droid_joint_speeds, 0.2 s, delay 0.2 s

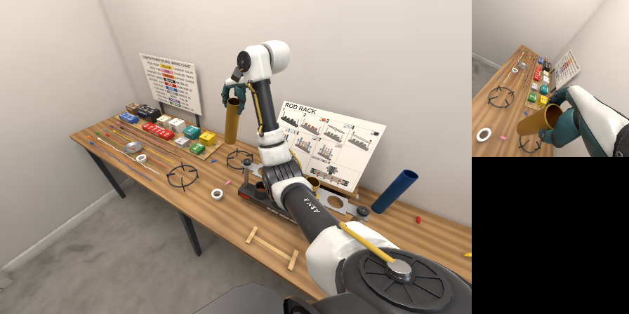R joints 56 20 95 32 -105 -6, 595 -313 468, 15 4 -99, 95 25 16, 43, tips 15 16 125, 24 73 125, 7 74 125, -10 43 56, -22 41 51. Torso joints 454. Base. Head -28 42. Camera 67 -44 763, 66 -35 -67, -47 -88 0

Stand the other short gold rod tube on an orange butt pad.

[0.01, -0.02, -0.02, -0.02, 0.00, -0.01, 0.71, 0.000, 0.000, 0.000, 0.000, 0.000, 0.000, 0.000, 0.000, 0.000, 0.000, 0.000, 0.000, 0.000, 0.000, 0.000, 0.000, -0.203, -0.103, 0.00, 0.00, 0.00]
